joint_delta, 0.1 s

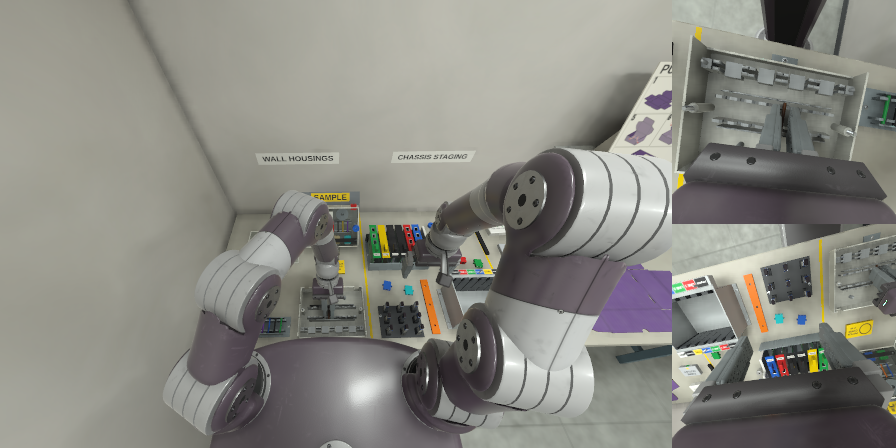R joints 11 3 18 128 0 31 -11, 321 -239 255, 0 0 -100, 0 100 0, 94. L joints -27 46 37 86 20 36 9, 290 23 37, -43 -1 -90, -2 100 0, 14. Torso joints 796. Base. Head 0 52. Camera 17 -2 846, 62 0 -78, 0 -100 0

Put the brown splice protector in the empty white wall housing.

L499500502501502495500505 B500500500
